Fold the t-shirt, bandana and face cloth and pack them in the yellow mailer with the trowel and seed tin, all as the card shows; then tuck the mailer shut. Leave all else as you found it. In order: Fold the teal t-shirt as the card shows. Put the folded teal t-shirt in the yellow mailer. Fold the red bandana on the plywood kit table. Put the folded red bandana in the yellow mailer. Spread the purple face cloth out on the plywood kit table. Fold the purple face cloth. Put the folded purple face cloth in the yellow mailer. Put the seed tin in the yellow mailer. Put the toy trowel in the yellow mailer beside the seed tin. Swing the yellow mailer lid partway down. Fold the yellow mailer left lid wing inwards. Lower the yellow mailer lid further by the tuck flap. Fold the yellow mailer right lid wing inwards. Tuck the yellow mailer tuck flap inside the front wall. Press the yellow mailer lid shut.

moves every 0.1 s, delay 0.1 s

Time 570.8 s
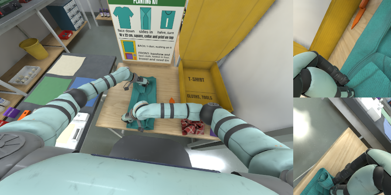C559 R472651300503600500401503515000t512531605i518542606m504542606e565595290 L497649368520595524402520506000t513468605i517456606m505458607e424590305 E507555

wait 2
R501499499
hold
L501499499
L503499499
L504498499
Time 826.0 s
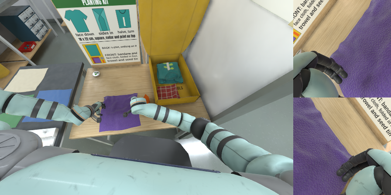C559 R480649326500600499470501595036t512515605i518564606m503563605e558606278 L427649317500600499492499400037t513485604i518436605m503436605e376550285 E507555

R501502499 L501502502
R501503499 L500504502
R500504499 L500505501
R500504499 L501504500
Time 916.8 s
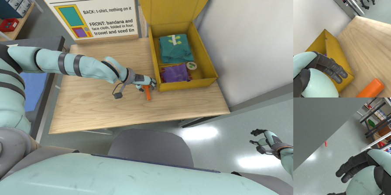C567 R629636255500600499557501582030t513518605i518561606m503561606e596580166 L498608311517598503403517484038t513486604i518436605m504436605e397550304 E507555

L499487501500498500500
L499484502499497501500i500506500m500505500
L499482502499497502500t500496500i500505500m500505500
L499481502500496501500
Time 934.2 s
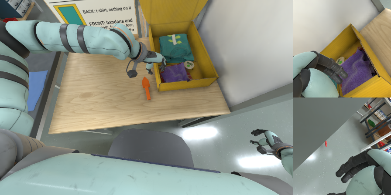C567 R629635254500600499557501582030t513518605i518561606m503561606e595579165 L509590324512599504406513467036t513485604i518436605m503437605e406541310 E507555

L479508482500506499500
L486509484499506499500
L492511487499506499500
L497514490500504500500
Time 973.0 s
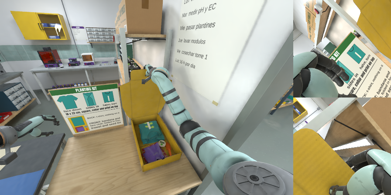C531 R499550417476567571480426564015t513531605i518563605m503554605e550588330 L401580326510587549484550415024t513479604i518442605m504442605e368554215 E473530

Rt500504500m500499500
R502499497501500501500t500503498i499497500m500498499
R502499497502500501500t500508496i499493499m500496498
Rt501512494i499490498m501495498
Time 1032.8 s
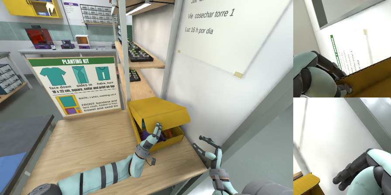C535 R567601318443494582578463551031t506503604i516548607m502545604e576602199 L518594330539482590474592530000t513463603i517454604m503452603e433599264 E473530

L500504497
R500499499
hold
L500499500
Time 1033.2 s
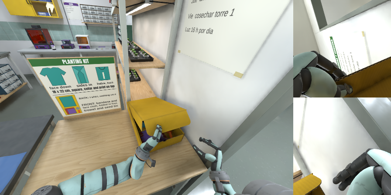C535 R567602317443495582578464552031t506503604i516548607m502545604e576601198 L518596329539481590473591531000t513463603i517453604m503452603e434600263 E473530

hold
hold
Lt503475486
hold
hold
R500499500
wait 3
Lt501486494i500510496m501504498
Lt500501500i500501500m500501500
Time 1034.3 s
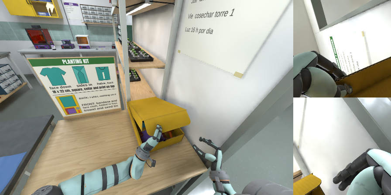C535 R567602317443495582578464552031t506503604i516548607m502545604e577601199 L519596329539481590473591531000t513463603i517453604m503452603e434600263 E473530

Li500499500m500499500
Lt500501500i499498500m499498500
Lt500501500i500498500m500497500
Lt500502500i500497500m500497500
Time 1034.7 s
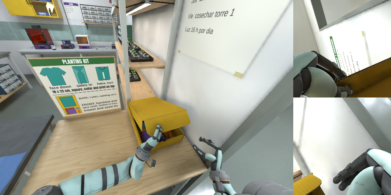C535 R567602317443495582578464552031t506503604i516549607m502545604e577601199 L518596329539481590473591530002t513466604i517451605m502451603e434600263 E473530

Lt500512500i500490500m500491501
Lt500518501i500485501m500485502
Lt500517501i500486501m501485502
L499498498t500511500i500492500m501492501
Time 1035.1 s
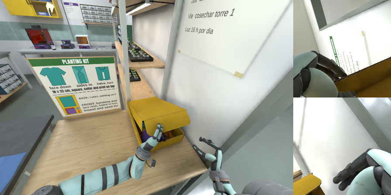C535 R567602317443495582578464552031t506503604i516549607m502545604e577601199 L519596329539481590473591530027t513479604i517439605m502439605e434600263 E473530

Lt500506500m501498500
hold
hold
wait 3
L498500494t500505500i500495500m500495500
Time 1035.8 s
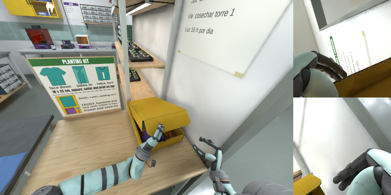C535 R567602317443495582578464552032t506503604i516549607m502545604e577601199 L518596329539481590473591530040t512487605i517434605m504434605e434600263 E473530

L496502488499499500500t500511500i500489500m500489500e492501498
L496502484498499500500t500515500i500485500m500485500e489502496
L496502483497500500500t500516500i500487501m500485500
L496502483497500500500
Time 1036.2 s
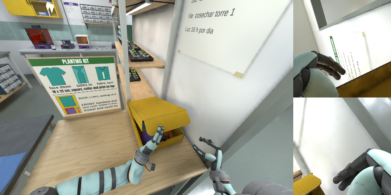C535 R567602317443495582578464552032t506503604i516549607m502545604e577601199 L518597326538483591473592529054t512494605i517427605m504427605e431600262 E473530

L497502484496500500500i500496500
L499500487495499501500
L500498491493499501500
L503494496489499501500
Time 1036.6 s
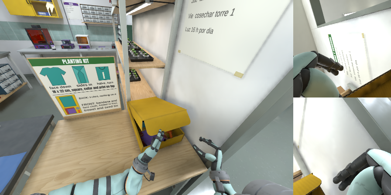C535 R567602317443495582578464552032t506503604i516549607m502545604e577601199 L516598319538488592473593523079t512507604i517415606m504415605e427602259 E473530

L506490499486498501500
L510488500485498501500
L512486501484498501500
L513485502483498502500e508497505
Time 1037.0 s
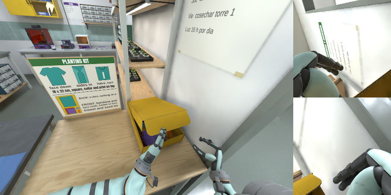C535 R567602317443495582578464552032t506503604i516549607m502545604e577601199 L518597318535506593471595505080t512507604i517415606m504415605e426603258 E473530

L513485503483499502500
L513486505483499501500
L512487506484498501500
L511488508484498502500
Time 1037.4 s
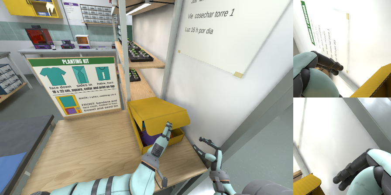C535 R567602317443495582578464552032t506503604i516549607m502545604e577601199 L524592320533531589468593479080t512507604i517415606m504415605e430602261 E473530

L511489510484498502500e517489512
L510489511484498501500e516483516
L510490511484498501500e514478518
R499498499 L509492511486499502500e512475518
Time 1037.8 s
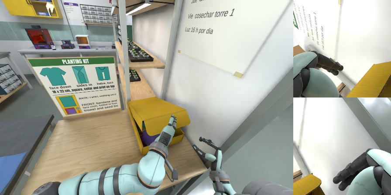C535 R567602317443495582578464552032t506503604i516549607m502545604e576601199 L530587324529555578467582453080t512507604i517415606m504415605e437597266 E473530

L507493511487499501500e510474517
L506494511489499501500e508474515
L505495513491499501500e507473514
L504495513492499500500e506472512
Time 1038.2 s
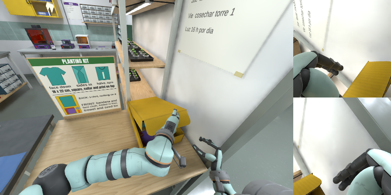C535 R567602317443495582578464552032t506503604i516549607m502545604e576601198 L534585329526571566467571437080t512507604i517415606m504415605e442585274 E473530

L503496513493499501500e505473511
L502497512494499501500e505476509
L502497511495499500500e505481506
L501497510496500500500e504483505
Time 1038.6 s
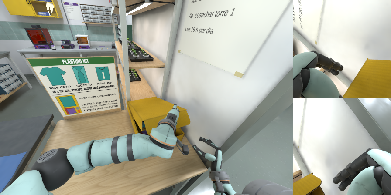C535 R567602317443495582578464552032t506503604i516549607m502545604e576601198 L535585335524577559467563430080t512507604i517415606m504415605e444574278 E473530

L501497507496500500500e503486504
L500498503e502492502
L499498500e501497501
L499498499e501500500
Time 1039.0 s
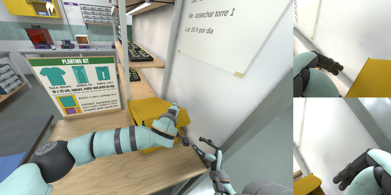C535 R567602317443495582578464552032t506503604i516549607m502545604e576601198 L536584339524581553468559426080t512507604i517415606m504415605e445568280 E473530

hold
hold
L500502500
L500505501e501496501
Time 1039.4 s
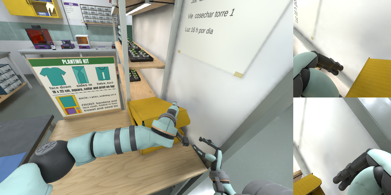C535 R567602317443495582578464552032t506503604i516549607m502545604e576601198 L536584339524581554468559426080t512507604i517415606m504415605e445568280 E473530

L499505501e500492502
L498504500e500493502
L498504500501499500500e500495501
L499504500e501495501
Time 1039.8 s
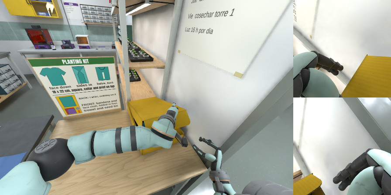C535 R567602317443495582578464552032t506503604i516549607m502545604e576601198 L536587340524581554468559426080t513507604i517415606m504415605e445566280 E473530

L499504500e500495501
L498506500e500496501
L498507501501500500500e500497501
L499507501e500498500
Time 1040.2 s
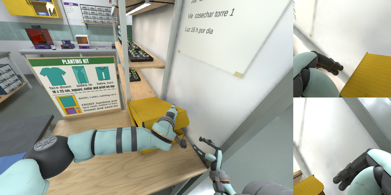C535 R567602317443495582578464552032t506503604i516549607m502545604e576601199 L536589341523580555468559426080t513507604i517415606m504415605e445564281 E473530

L499508500501500499500t499499500e500499500
L499508500502501499500e500499500
L498508500e500499500
L498508500502500499500e501499500
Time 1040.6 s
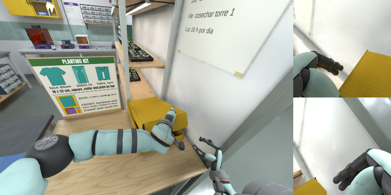C535 R567602317443495582578464552032t506503604i516549607m502545604e576601198 L535594341524579556469561427081t513508604i517415606m504415605e445563281 E473530

L499508501e502499500
L499508501501500500500t498498501e502500500
L498508501502500500500e502503500
L498507501502500499500t498497500
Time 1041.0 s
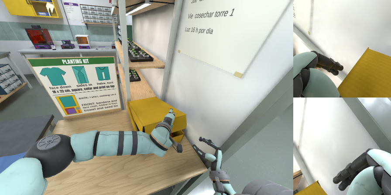C535 R567602317443495582578464552032t506503604i516549607m502545604e576601199 L535598342525578558469563428081t514508604i517415606m504415605e446563281 E473530

L498507500
L498507500502500499500
L499507501
L499507501502500500500t498497500
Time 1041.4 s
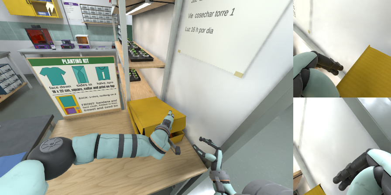C535 R567602317443495582578464552032t506503604i516549607m502545604e576601198 L534601342526576559470565430080t513507604i517415606m504415605e446566281 E473530

L499507500502500500500
L499507500t498496500
L499506500501500499500t497496500
L499506501502500499500
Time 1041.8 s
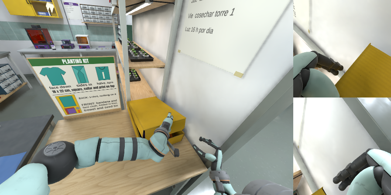C535 R567602317443495582578464552032t506503604i516549607m502545604e576601199 L534605343526575561470566431078t514505604i517415606m504415605e446569280 E473530

L498507501t497497501
L498506500
L499506500
L499506500t497498500
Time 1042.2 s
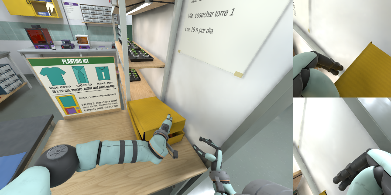C535 R567602317443495582578464552032t506503604i516549607m502545604e576601199 L534608343526574562471567432076t513504604i517415606m504415605e447572279 E473530

L499503500501500499500
hold
hold
L499499500
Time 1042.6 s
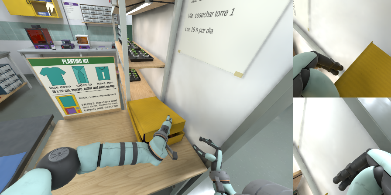C535 R567602317443495582578464552032t506503604i516549607m502545604e576601199 L534610343527573562471568432077t513504604i517415606m504415605e447573279 E473530

L499501501
L499503501
L499504501
L499504501500500501500
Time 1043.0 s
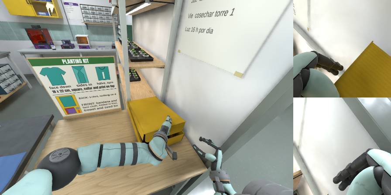C535 R567602317443495582578464552032t506503604i516549607m502545604e576601199 L534611343527573562472568432077t513504604i517415606m504415605e447574278 E473530

L499504501
L499504501499500500500
L499504501
L499504500499500501500
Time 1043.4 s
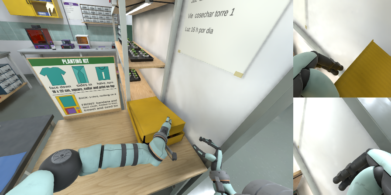C535 R567602317443495582578464552032t506503604i516549607m502545604e576601199 L534614343526574561471567431077t513504604i517415606m504415605e448575278 E473530

L499504500
L499504501
L499505500500501500500
L499505500499501500500
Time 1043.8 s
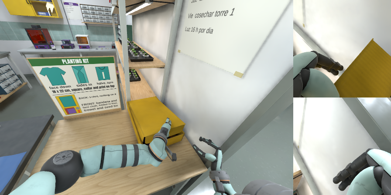C535 R567602317443495582578464552032t506503604i516549607m502545604e576601199 L534616344526575561471566431077t513504604i517415606m504415605e449576278 E473530

L499504500499500501500
L499504500499500501500
L499504500
L499504500499500500500
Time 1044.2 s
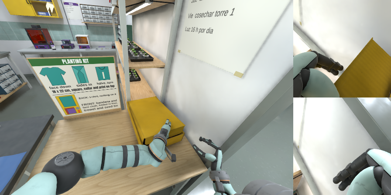C535 R567602317443495582578464552032t506503604i516549607m502545604e576601198 L534619343525577559470564430076t513504604i517415606m504415605e449577277 E473530

L500504500499500501500e502506497
L500503499499500501500e501508496
L499502499e501506497
L499501500t497498500e501503499
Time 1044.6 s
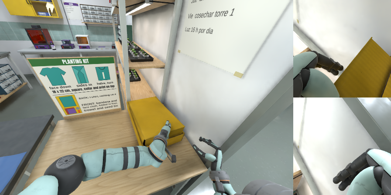C535 R567602317443495582578464552032t506503604i516549607m502545604e576601199 L535621343525578558469563428076t513504604i517415606m504415605e450580276 E473530

hold
hold
hold
L499499499t497500499i500497499m500497500
L500498497499500501500t497502499i500496499m500496500
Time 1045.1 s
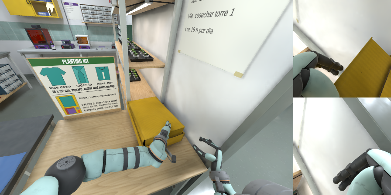C535 R567602317443495582578464552032t506503604i516549607m502545604e576601199 L535622343525578558470563428077t513504604i517415606m504415605e450580276 E473530

L501498495498500501500t497501500
L501498495498500501500t497501500m500498500
L501498494
L502498494t501503500
